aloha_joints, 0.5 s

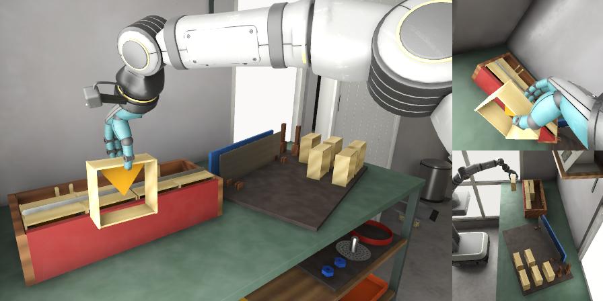R joints 10 44 46 61 -51 55 37, 642 141 252, 0 0 -100, 100 0 0, 38, tips 13 14 104, 20 65 105, 5 64 105. Torso joints 585. Base. Camera 143 311 428, 74 -60 -30, -62 -78 2
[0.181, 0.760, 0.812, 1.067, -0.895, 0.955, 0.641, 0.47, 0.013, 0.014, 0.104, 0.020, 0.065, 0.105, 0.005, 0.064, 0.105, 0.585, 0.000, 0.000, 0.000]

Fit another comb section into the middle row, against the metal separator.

[0.179, 0.761, 0.811, 1.065, -0.895, 0.957, 0.641, 0.29, 0.013, 0.021, 0.104, 0.020, 0.062, 0.105, 0.005, 0.061, 0.104, 0.585, 0.098, -0.068, -0.004]
